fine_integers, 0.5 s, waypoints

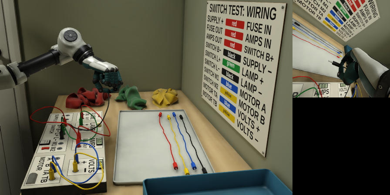R 470 -642 194, -2 -26 -97, 57 -79 20, 0, tips 17 37 106, 19 52 108, 7 45 63, -10 43 56, -22 42 51. Base. Camera -111 -1431 503, 65 69 -31, 73 -69 0
47047,-64236,19392,27632,8678,-1416,0,1731,3742,10561,1908,5203,10751,654,4519,6274,-1004,4265,5603,-2194,4151,5128,0,0,0

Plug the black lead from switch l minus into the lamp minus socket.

47375,-64286,19140,27659,8686,-1471,29,1854,4748,10011,2207,4115,10055,651,4453,6274,-1015,4248,5607,-2122,4082,5128,130,-86,1
